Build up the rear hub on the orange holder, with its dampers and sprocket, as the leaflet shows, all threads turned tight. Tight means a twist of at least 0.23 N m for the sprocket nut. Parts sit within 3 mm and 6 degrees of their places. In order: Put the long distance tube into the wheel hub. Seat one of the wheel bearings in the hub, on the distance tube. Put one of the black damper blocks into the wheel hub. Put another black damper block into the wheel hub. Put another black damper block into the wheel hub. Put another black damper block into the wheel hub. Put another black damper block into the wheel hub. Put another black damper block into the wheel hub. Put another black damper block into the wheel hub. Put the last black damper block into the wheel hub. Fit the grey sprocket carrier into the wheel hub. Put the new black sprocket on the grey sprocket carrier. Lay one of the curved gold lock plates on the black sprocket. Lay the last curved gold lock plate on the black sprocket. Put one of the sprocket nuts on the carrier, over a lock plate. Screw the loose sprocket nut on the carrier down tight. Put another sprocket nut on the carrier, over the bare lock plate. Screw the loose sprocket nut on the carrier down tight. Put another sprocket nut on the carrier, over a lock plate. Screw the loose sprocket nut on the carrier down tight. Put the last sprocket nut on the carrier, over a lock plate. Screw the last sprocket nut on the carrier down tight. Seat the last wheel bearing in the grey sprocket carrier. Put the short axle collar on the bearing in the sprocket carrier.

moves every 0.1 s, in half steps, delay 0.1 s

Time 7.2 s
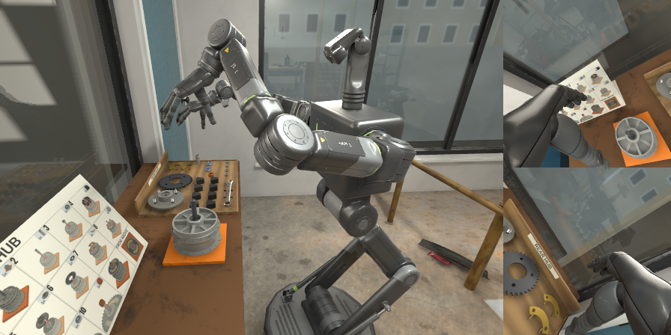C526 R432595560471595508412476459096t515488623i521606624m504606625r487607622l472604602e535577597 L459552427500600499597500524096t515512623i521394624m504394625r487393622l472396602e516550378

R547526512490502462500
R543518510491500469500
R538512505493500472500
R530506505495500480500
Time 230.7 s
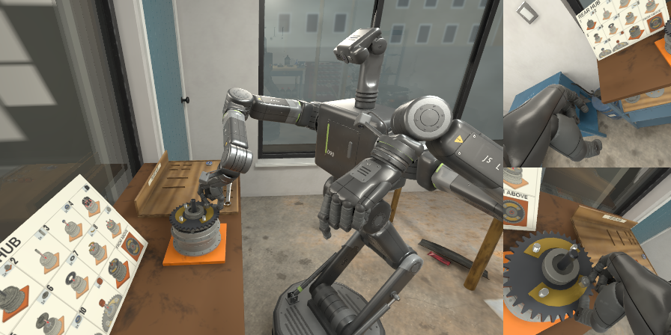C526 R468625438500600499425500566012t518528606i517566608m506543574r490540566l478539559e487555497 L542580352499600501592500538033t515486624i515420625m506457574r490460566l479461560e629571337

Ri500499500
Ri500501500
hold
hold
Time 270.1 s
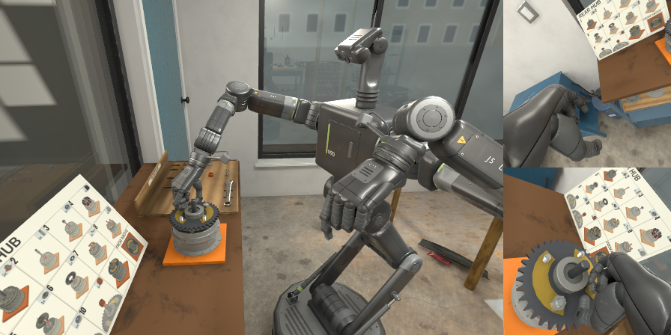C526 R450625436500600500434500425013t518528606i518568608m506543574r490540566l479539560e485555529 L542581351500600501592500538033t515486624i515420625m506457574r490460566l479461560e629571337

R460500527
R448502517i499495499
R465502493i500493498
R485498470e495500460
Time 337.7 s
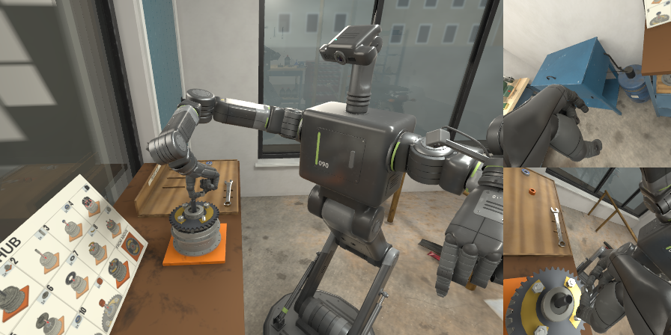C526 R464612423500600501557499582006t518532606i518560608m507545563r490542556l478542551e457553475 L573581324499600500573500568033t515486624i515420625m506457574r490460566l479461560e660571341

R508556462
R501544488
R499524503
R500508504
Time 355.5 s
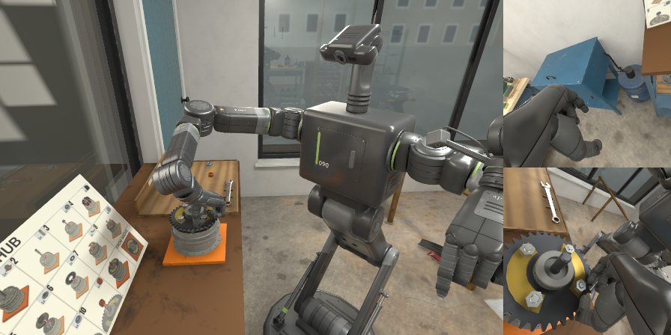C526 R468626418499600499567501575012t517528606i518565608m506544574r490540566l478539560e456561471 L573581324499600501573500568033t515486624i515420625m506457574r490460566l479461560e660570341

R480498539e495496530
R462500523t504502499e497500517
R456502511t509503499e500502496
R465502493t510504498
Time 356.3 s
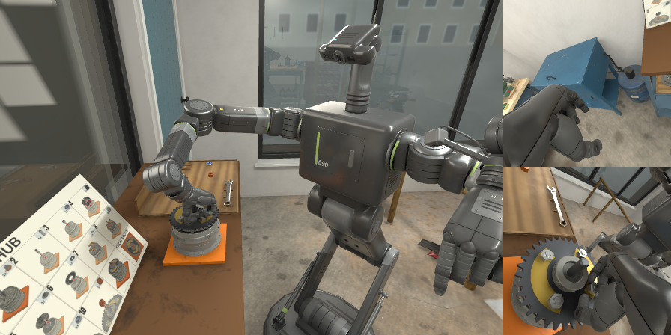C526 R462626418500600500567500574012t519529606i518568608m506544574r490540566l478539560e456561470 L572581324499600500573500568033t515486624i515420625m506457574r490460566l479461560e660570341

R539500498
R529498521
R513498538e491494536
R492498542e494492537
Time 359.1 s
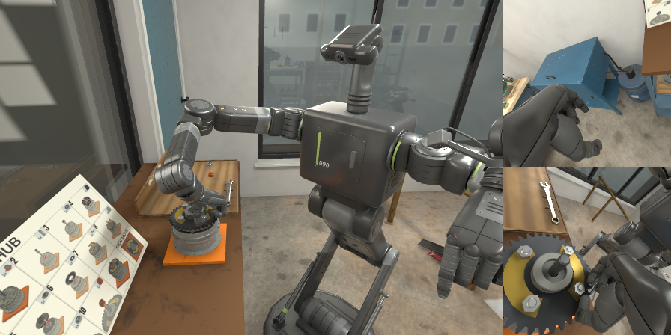C526 R469626418499600499567501575012t516527607i517565608m506544574r490540566l478539560e456560471 L573581324499600501573500568033t515486624i515420625m506457574r490460566l479461560e660570341

R476498537
R462500523
R455500509t510502499e500500496
R462502492t512503498e504498478
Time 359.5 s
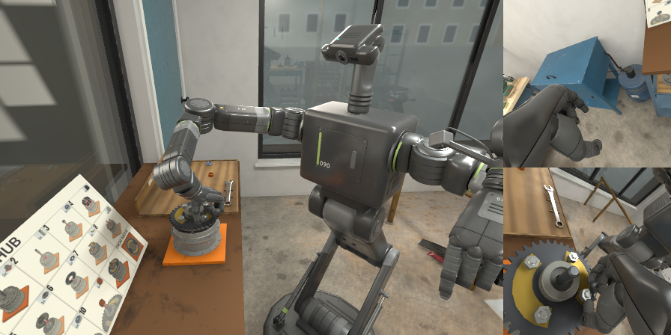C526 R463626421499600500566500575013t515527607i518565608m506544574r490540566l478539560e455561474 L573581323499600501573500568033t515486624i515420625m506457574r490460566l479461560e660571341

R482500473t505502498
R507498465t500500499
R524496468t498499500
R538496477
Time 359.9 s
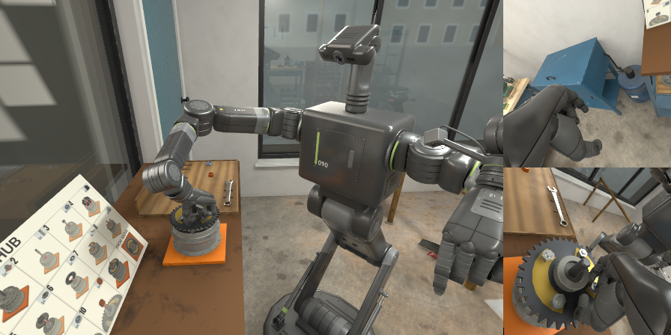C526 R461626418499600501567500574011t519529606i519565608m506544574r490540566l478539560e457561469 L572580324500600500573500568033t515486624i515420625m506457574r490460566l479461560e659571341

R546496479
R545494478i498502500
hold
R538492474i497506502
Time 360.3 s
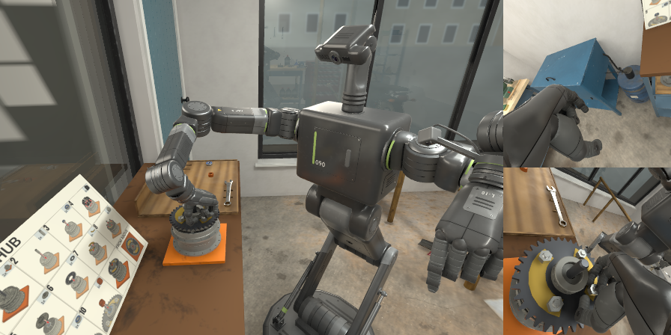C526 R463627419499600501567500574010t518528606i520563606m506544574r490540566l478539560e456561469 L571580325500600500574500568033t515486624i515420625m506457574r490460566l479461560e660570342

Ri496505502
Ri498501501
Ri500499500
R490502512499498498500t499497500i500501499
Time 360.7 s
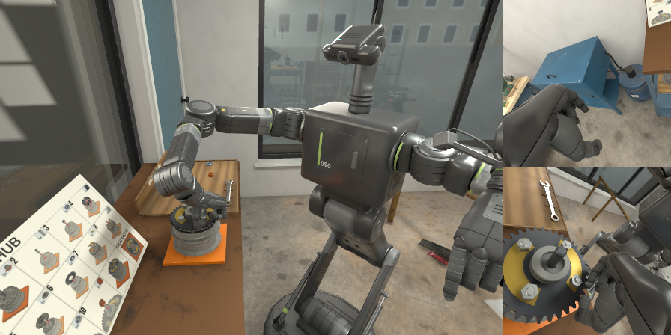C526 R468626414499600500566501575012t518528606i517567608m506544574r490540566l478539560e457561467 L574581323499600501573500568033t515486624i515420625m506457574r490460566l479461560e660571341

R496500515499488498500
R505496513500480500500i500501500
R500496513500482500500e500490504
R490496516500488500500
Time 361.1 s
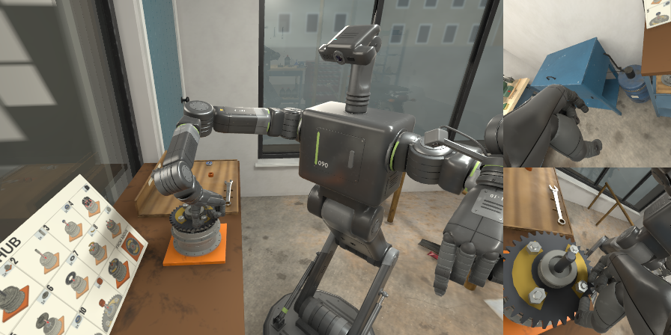C526 R467626417500600499559500581016t517526606i517568608m506544574r490540566l478539560e457561468 L572581324499600500573500568033t515486624i515420625m506457574r490460566l479461560e660570341

R487498513
hold
hold
hold
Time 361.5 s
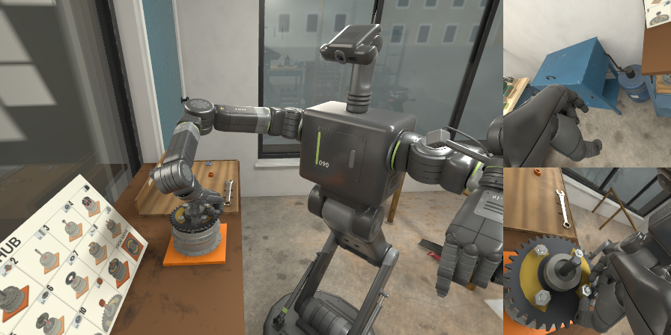C526 R465626418500600499557500582016t517526606i517568608m506544574r490540566l478539560e457560469 L573581324499600500573500568033t515486624i515420625m506457574r490460566l479461560e660570341

hold
hold
hold
R501500502
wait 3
R498498501t501504501i501495500
R495498503
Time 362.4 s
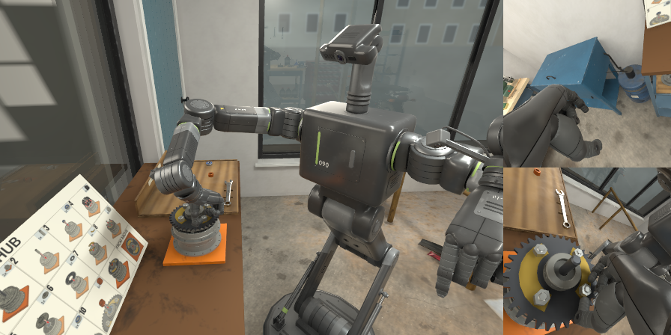C526 R466626418500600500557500582014t517526606i517567608m506544574r490540566l478539560e457560469 L573581324499600500573500568033t515486624i515420625m506457574r490460566l479461560e660570341

Rt500504500i500495500
R497500504i500495500
Rt500502500i500495500
Rt500502500i501494500
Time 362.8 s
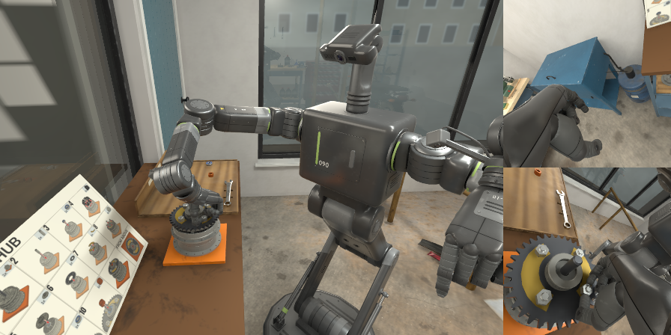C526 R465626418500600500557500582008t517530606i518562608m506544574r490540566l478539560e457560469 L573581324499600500573500568033t515486624i515420625m506457574r490460566l479461560e660570341

Rt500499500i500499499
R501500502500502500500t501509495i502490494m500500498r500500498l500500499
R501500502500510500500t502520488i504481486m501500497r500500497l501500497
R499498503500522500500t504527483i506475481m501500497r500500497
R499498503500528500500m500500497r500500497l501501497
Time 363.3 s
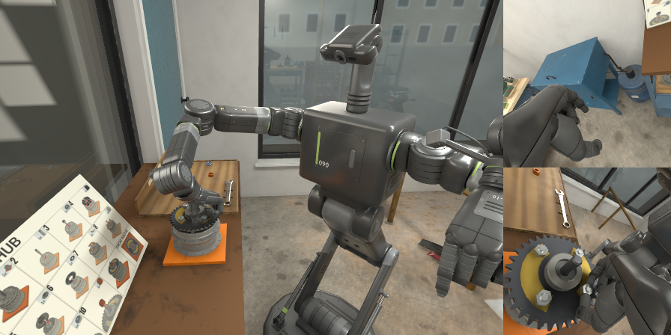C526 R465626418500600500561500580005t517532606i519559608m506544572r490540564l479539558e456561470 L573581324499600500573500568033t515486624i515420625m506457574r490460566l479461560e660570341

R501498502500530500500t504528482i506474480m500500497r500500497
R500500500500530500500m500500497r500500497l500500498
R502500499500530500500i506473479m500500497r500500497l500500498e497500517
R503500501498530501500
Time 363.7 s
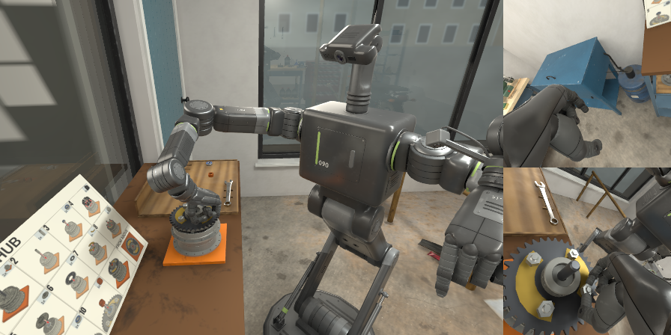C526 R465626418500600500575500566004t516533607i518560608m507544568r490540560l479540555e456561472 L572581324499600500573500568033t515486624i515420625m506457574r490460566l479461560e660570341

R502500499498528501500t506527481m500500497r500501497l500501498
R502500499497522499500
R503500501499516498500m500500497l500501498
R503500501500512500500
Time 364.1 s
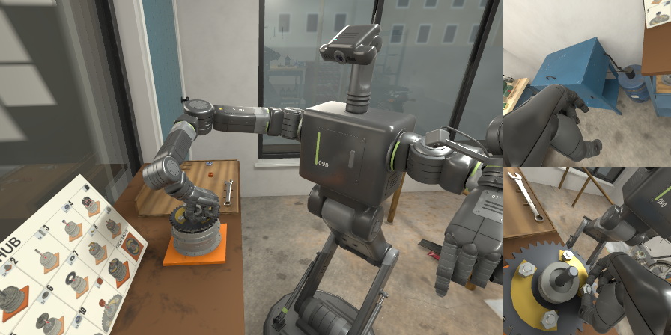C526 R465626418500600500585500553004t515533607i519560609m506544565r490541557l478541552e455562475 L572581324499600500573500568033t515486624i515420625m506457574r490460566l479461560e660570341

R503500501500512500500m500501498r500501499l500501499
R504500500498512501500
R503500501498512501500
R503502501500510500500t507527480r500501499
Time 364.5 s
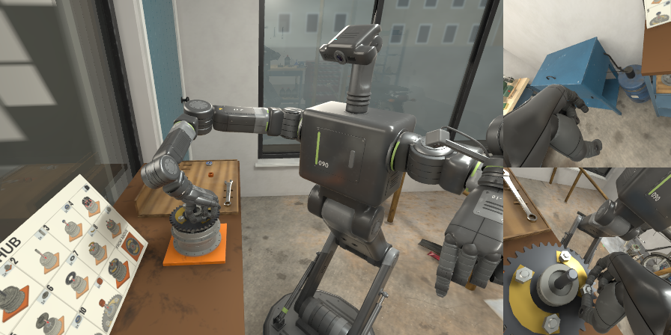C526 R465626418500600500589500546005t515533607i519560609m506545563r490542556l478542551e455562476 L572581324499600500573500568033t515486624i515420625m506457574r490460566l479461560e660570341

R503502501500510500500e500492504
R503502501500512500500e499496503
R503502501500512500500
R503502501500512500500
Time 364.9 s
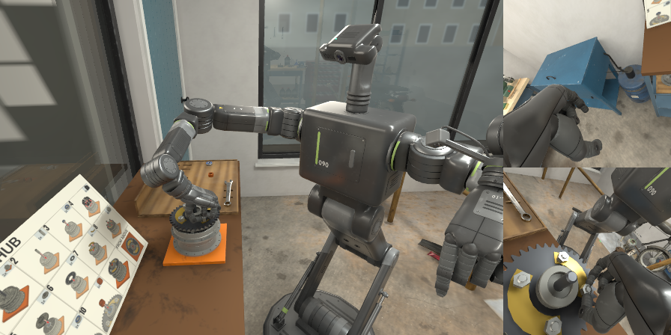C526 R465626418500600500592500540005t515533607i519560609m506545563r490542556l478542551e455561477 L573581324499600500573500568033t515486624i515420625m506457574r490460566l479461560e660571341

R503502501500512500500
R503502501498518501500
R501502502500524500500
R501502502500518500500
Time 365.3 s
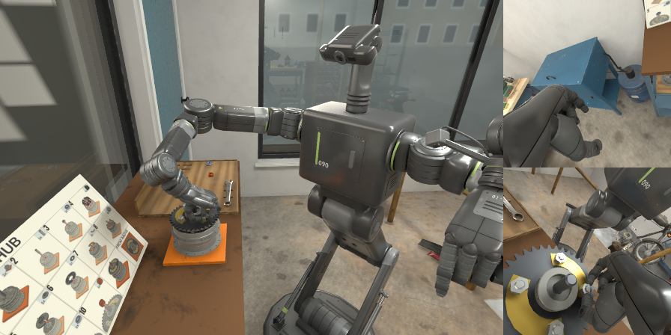C526 R465626417500600499595500531005t515533607i519560609m506545563r490542556l478542551e454562480 L573581324499600500573500568033t515486624i515420625m506457574r490460566l479461560e660571341

hold
hold
hold
R501498502500500500500
Rt508527479
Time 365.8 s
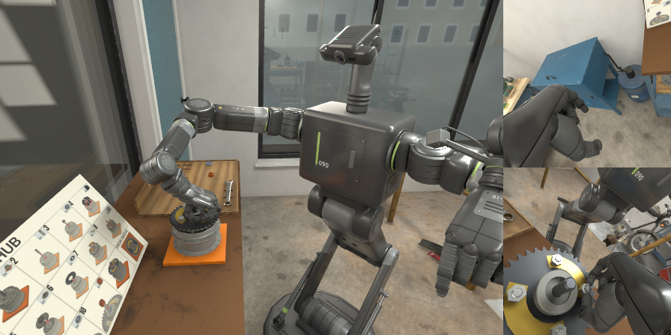C526 R465626417500600500597500526005t515533607i518560609m506545563r490542556l478542551e454562480 L573581324499600500573500568033t515486624i515420625m506457574r490460566l479461560e660571341

hold
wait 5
Rt506521487i505479487
R500500504t502507497i501493497
R501502506499502498500t500499500i500501500
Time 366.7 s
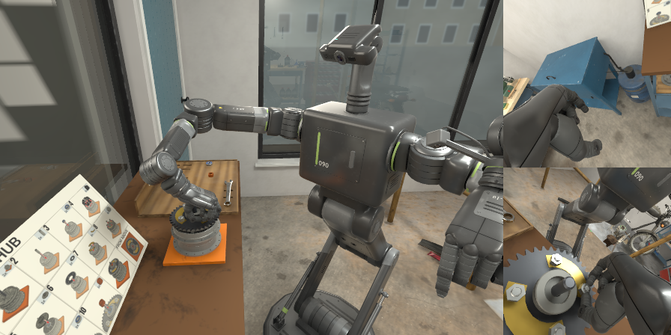C526 R465625417500600500597500526005t516533608i518560609m506545563r490542556l478542551e454562480 L573581324499600501573500568033t515486624i515420625m506457574r490460566l479461560e660571341

Rt500498500i500502500
Rt500498500i500503500
Rt501497500i500503500
Rt500494501i499507500m500499502r500499502l500499501
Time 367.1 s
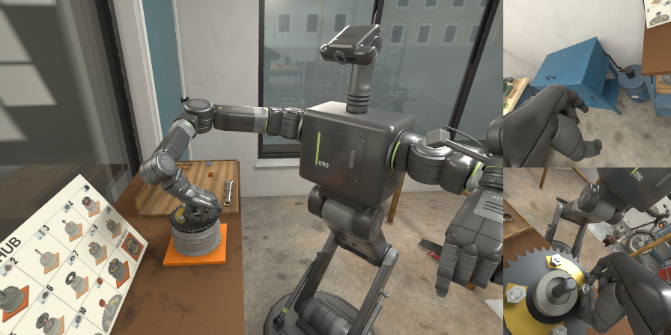C526 R465626417501600500597500525009t516530608i518562608m506545563r490542556l478542551e454562480 L573581324499600500573500568033t515486624i515420625m506457574r490460566l479461560e660571341

Rt501493499i499508499m500499506r500499504l501498503
Rt501496499i499507499r500497504l501498506
Rt501500498m500500506r500499506l500500504
Rt501501499i500499500m500500506l500500502
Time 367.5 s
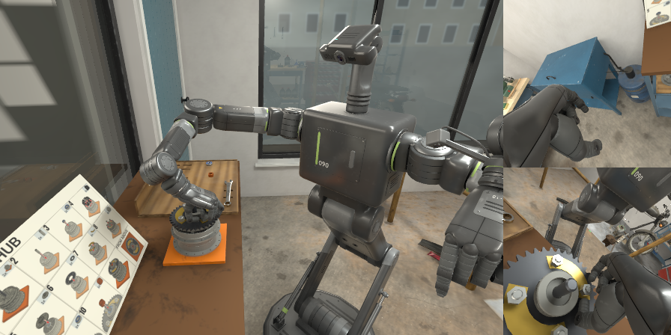C526 R465626417501600500597500525018t517524607i517570608m506544568r490540560l479540555e454562481 L573581324499600500573500568033t515486624i515420625m506457574r490460566l479461560e660571341

Rt500501500r500501503l500500502
Ri500498500m500500503r500500502
R501496502i500499500r500500502l500500502
R501496502500494500500
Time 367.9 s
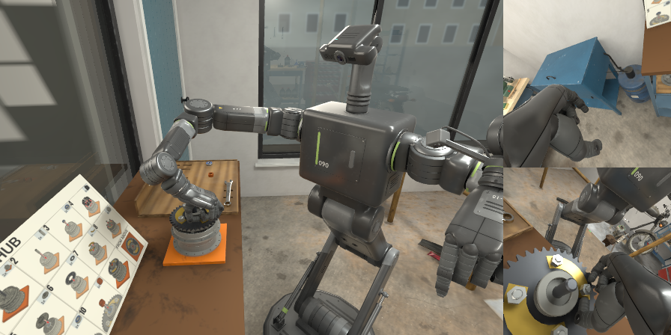C526 R465626417500600500597500525016t517525607i517569608m506543574r490540565l478540558e454562481 L573581324499600500573500568033t515486624i515420625m506457574r490460566l479461560e660571341

R499496503500472500500
R500498504500448500500l501499501
R500496504500434500500e507494456
R502496504500438500500
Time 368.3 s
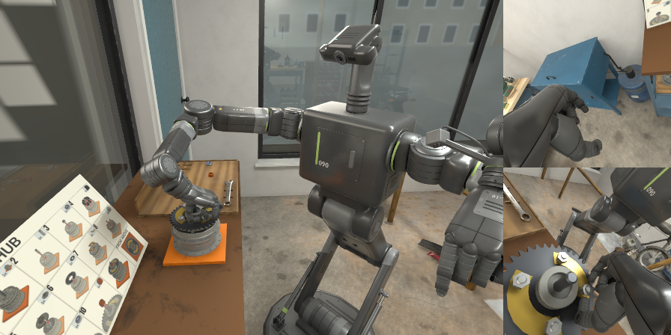C526 R465626418501600500585499552016t517525607i517568608m506543574r490540566l479539559e455562475 L573581324499600500573500568033t515486624i515420625m506457574r490460566l479461560e660570341

R501496502500460500500
hold
hold
hold
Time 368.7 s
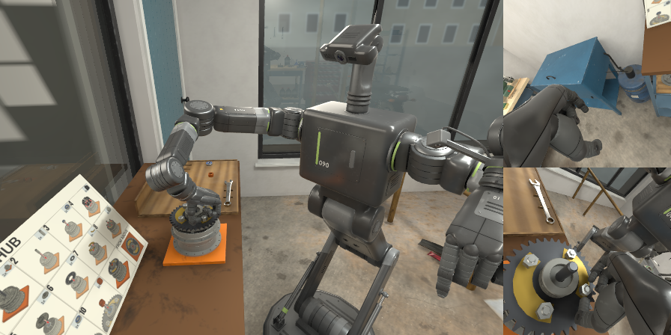C526 R465625418501600500575499567016t517525607i517568608m506543574r490540566l479539560e456562472 L573581324499600500573500568033t515486624i515420625m506457574r490460566l479461560e660570341

hold
R500500504t501503500i501497500
R498500505t501505500i501495500
R498502505
Ri500495500
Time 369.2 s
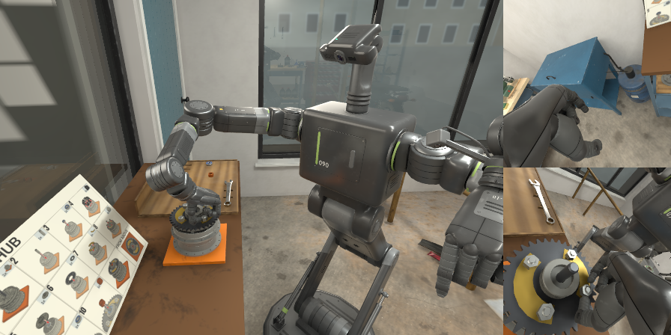C526 R465625418501600500575499566011t517529607i518565608m506543574r490540566l479539560e456562472 L573581324499600500573500568033t515486624i515420625m506457574r490460566l479461560e660570341

Ri500495500
R500500504t499497500i500495500
Rt500496500i501495500
R499500503500502500500t501504498i501496498
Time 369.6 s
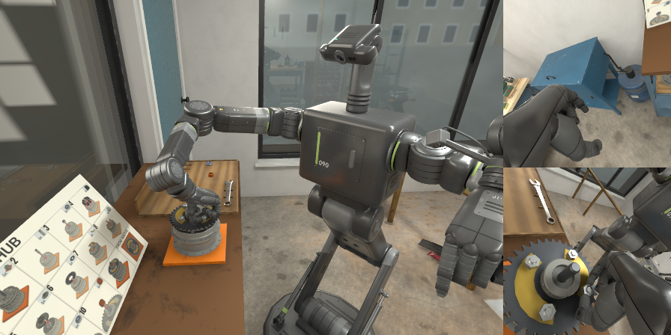C526 R465626418501600500575499566008t517529607i518560608m506543574r490540566l479539560e456562473 L573581324499600500573500568033t515486624i515420625m506457574r490460566l479461560e660570341

R498500501500510500500t502517493i503487492m500500498r500500498l500500498
R498500501500520500500t503526486i505479484m500500497r500500497l500500497
R499500503500526500500t503527484i504476481m500500497
R499500503500528500500t503528482i503474480m500500497r500500497l501501497e497496517
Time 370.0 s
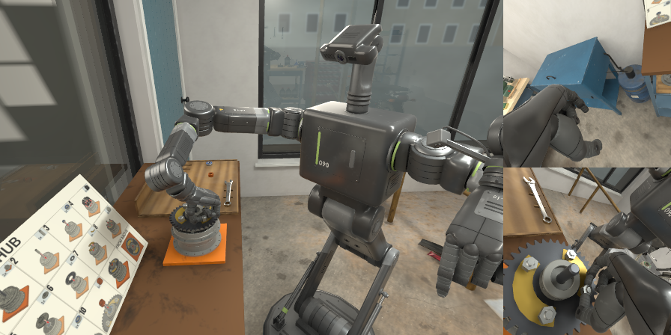C526 R465626418501600500580499560005t517531606i520559608m506544572r491540563l479539557e455563474 L573581324499600501573500568033t515486624i515420625m506457574r490460566l479461560e660570341

R502500499500528500500i505474479m500500497r500500497
R504500498500528500500t507528481m500500497l501501498
R504502498498522501500i506473478m500500497r499500497l500500498
R504502498497516499500
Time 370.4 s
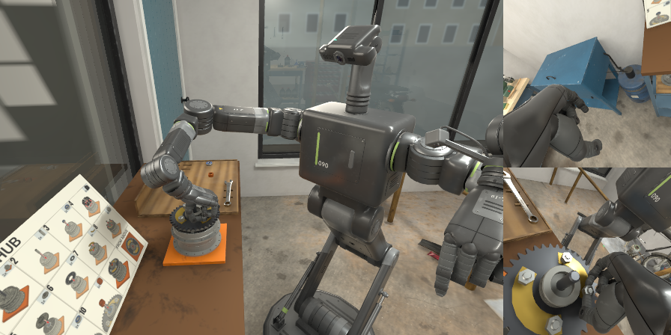C526 R464626419500600501590499544005t514532607i519560609m507544568r491540560l479540554e455562477 L572581324499600500573500568033t515486624i515420625m506457574r490460566l479461560e660571341

R504502498497510499500m500500497r500501497l500500498
R504502498500510500500
R505502497500510500500
R504502496500512500500m500501498r499501499l500501499
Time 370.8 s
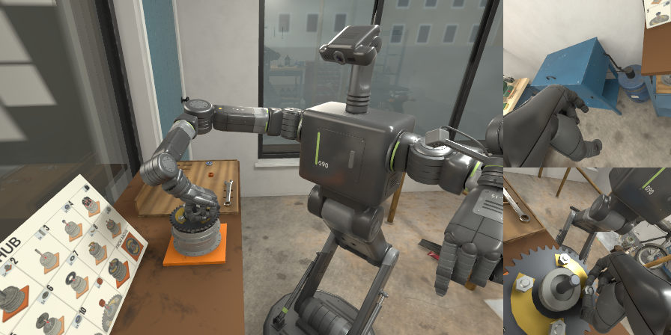C526 R464626419500600500593500538004t513533607i519560609m507544565r490541557l479540552e455562479 L572581324499600500573500568033t515486624i515420625m506457574r490460566l479461560e660571341

R504502496497512499500
R504502496497512499500
R504502496499510498500t510527480i506473478r500502499l500501499
R504502496500510500500
